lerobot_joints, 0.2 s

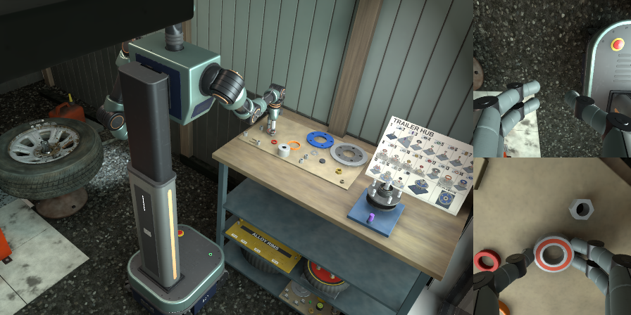R joints 40 -10 48 -8 -87 -31, 607 -137 868, 0 0 -100, 79 62 0, 41, tips 0 -29 145, 12 30 147, -12 30 147. L joints -32 8 72 0 -41 89, 105 331 593, -2 12 -99, -8 -99 -12, 30, tips 0 24 145, 12 -23 147, -12 -23 147. Torso joints 821. Base. Camera -915 -989 2028, 64 45 -62, 61 -79 6
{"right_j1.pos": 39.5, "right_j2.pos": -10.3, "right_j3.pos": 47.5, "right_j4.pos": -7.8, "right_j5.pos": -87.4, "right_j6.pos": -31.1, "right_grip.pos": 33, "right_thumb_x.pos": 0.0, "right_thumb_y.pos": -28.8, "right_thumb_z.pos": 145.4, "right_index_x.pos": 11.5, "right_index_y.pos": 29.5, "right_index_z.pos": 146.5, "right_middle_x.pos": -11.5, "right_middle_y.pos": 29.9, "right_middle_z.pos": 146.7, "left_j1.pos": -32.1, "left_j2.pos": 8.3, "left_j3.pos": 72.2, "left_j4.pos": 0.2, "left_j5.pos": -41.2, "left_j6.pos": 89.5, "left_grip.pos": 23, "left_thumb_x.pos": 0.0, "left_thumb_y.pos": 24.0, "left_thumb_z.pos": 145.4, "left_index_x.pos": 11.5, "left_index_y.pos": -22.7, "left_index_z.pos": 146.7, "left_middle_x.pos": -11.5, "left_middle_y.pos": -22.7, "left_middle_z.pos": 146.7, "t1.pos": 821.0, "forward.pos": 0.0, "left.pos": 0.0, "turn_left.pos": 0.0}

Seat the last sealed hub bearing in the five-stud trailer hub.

{"right_j1.pos": 39.6, "right_j2.pos": -10.3, "right_j3.pos": 47.6, "right_j4.pos": -7.8, "right_j5.pos": -87.4, "right_j6.pos": -31.1, "right_grip.pos": 21, "right_thumb_x.pos": 0.0, "right_thumb_y.pos": -11.3, "right_thumb_z.pos": 139.8, "right_index_x.pos": 11.5, "right_index_y.pos": 14.5, "right_index_z.pos": 142.9, "right_middle_x.pos": -11.5, "right_middle_y.pos": 14.9, "right_middle_z.pos": 143.0, "left_j1.pos": -32.2, "left_j2.pos": 8.3, "left_j3.pos": 72.2, "left_j4.pos": 0.2, "left_j5.pos": -41.2, "left_j6.pos": 89.5, "left_grip.pos": 24, "left_thumb_x.pos": 0.0, "left_thumb_y.pos": 24.3, "left_thumb_z.pos": 145.5, "left_index_x.pos": 11.5, "left_index_y.pos": -23.0, "left_index_z.pos": 146.8, "left_middle_x.pos": -11.5, "left_middle_y.pos": -23.0, "left_middle_z.pos": 146.8, "t1.pos": 821.0, "forward.pos": 0.1, "left.pos": 0.0, "turn_left.pos": 0.0}
